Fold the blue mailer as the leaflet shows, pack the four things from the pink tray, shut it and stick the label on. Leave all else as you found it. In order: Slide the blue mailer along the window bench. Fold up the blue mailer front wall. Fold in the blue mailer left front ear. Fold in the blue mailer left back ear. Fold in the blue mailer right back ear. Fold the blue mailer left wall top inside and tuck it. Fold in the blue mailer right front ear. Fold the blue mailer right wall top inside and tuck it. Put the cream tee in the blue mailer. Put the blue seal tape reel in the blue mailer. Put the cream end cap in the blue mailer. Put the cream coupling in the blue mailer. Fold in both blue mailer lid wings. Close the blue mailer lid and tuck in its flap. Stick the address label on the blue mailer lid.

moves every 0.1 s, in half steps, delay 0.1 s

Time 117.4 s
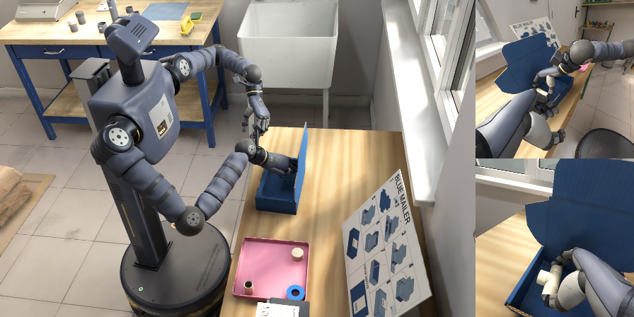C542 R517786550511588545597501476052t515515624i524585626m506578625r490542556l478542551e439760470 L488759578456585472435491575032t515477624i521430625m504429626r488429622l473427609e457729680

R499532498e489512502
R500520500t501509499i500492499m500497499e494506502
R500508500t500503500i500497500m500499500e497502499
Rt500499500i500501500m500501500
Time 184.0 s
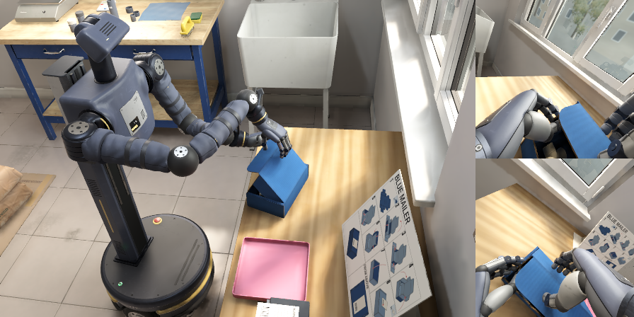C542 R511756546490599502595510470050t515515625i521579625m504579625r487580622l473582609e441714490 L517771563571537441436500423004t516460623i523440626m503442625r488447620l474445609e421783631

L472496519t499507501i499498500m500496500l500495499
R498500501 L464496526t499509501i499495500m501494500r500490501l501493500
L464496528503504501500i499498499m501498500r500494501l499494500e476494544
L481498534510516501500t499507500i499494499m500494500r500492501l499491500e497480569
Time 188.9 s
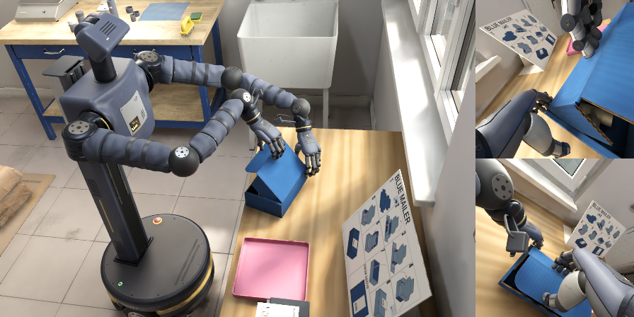C542 R506757546500600500587500451050t515514624i521579625m504579625r487580622l473582609e441716490 L536787555481598491458500591077t515499624i521407625m504407625r487407622l473408608e474729628

R494518502489500476500
R496520501490500478500e499506498 L497500499500502500500
R502524499491500479500
R507524496492500481500
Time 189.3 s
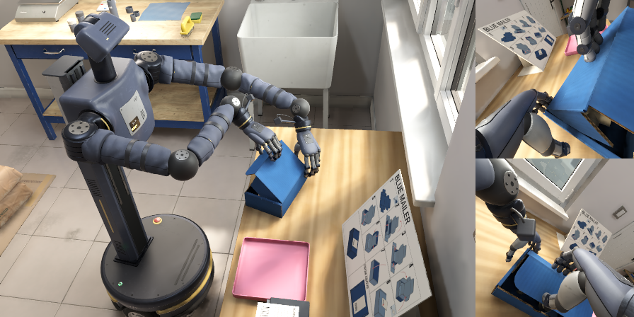C542 R506761546517598493585481451051t515514624i521579625m504579625r487580622l473582609e440718489 L535786554481598491459500591078t515499624i521407625m504407625r487407622l473408608e474729628

R510526493493500485500
R512524492493500490500
R513524491
R515524490499500498500t501502500
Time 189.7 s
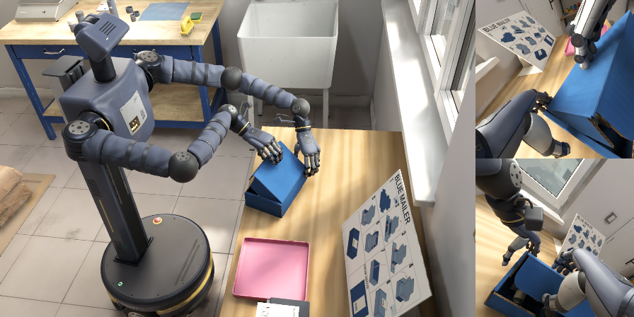C542 R508766545526596488583471452052t514512624i521579625m504579625r487580622l473582609e440721490 L535786554481598491459500591078t515499624i521406625m504407625r487407622l473408608e474729628

R511524491499500496500
R506526494
R501528497t501504500
R498528501i500498500m500499500r500494500l500494500 Li501502501
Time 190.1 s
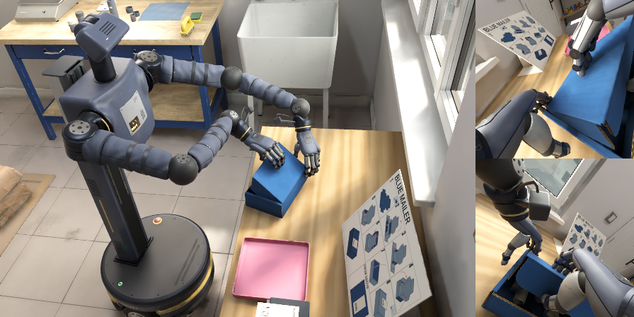C542 R509770545528595488583470453053t515511624i521579625m504579625r487580622l473582609e439724490 L535786554481598491459500591078t515499624i521406625m504407625r487407622l473408608e474729628

R497528502503500508500t501509500i500496500m500497500
R496528501504500514500i500497500e499506503
R497520499505502511500t500510499r500499500e501500502 Li501503500
Ri500498500r500498499
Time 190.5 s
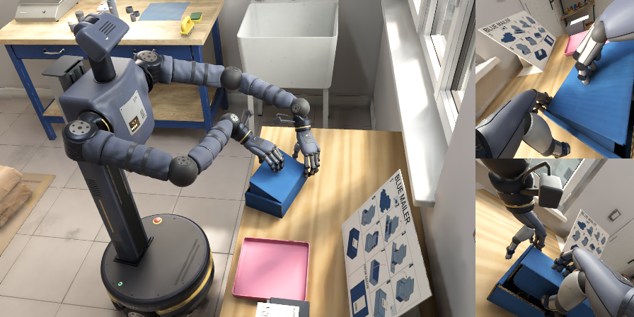C542 R508774545524597489584474452053t515511625i521577625m504580625r487576622l473576609e439725490 L535786554481598491459500591078t515499624i521406626m504407625r487407622l473408608e474729628

Rm500497500 Li501503500
Rr500499500
R501508497502500503500
R496510501502500506500t500507500i500499500m500498500r500501500l500502500 Li501503500
R489512505503500508500t500502500i500503500m500501500r500505500l500504500 Li501504500
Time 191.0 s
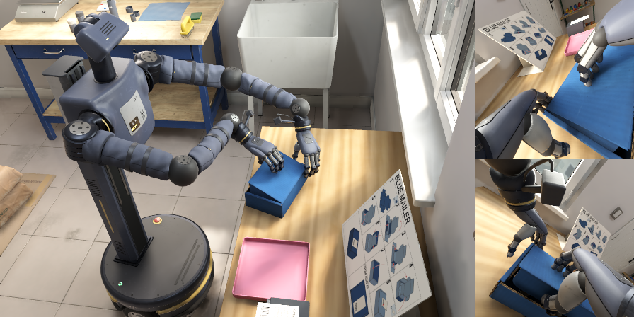C542 R507775546522597489584475452054t515511624i521578625m504581625r487576622l473577609e439725491 L535786554481598491459500591078t515499624i521406625m504407625r487407622l473408608e474729628

R485512507501500509500t500499500i500504500m500502500r500507500l500508500
R484510508502500511500t500498500i500505500m500502500r500508500l500509500
R487510506507500515500i500504500l501505500 L500500500
R492510505509500518500i500503500 Li500500501
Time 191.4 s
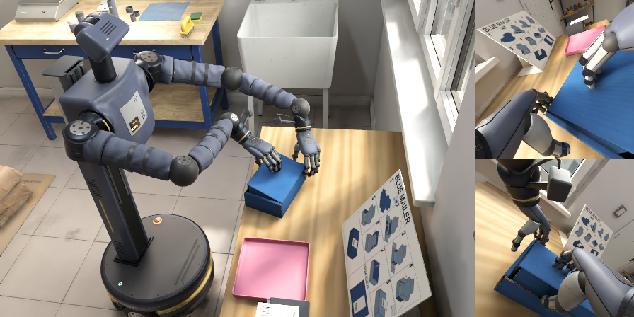C542 R504776547516598491586481452063t515509625i521585625m504588625r487585622l473586609e439726491 L535787554481598491459500591076t515499624i522409625m504407625r487407622l473408608e474729628

R495512503510500520500l500501500 Li500498500
R497512502510500520500m499495500 Li499498500
R498514501509500513500i500499500
R498518501505500508500m500494501l500501500
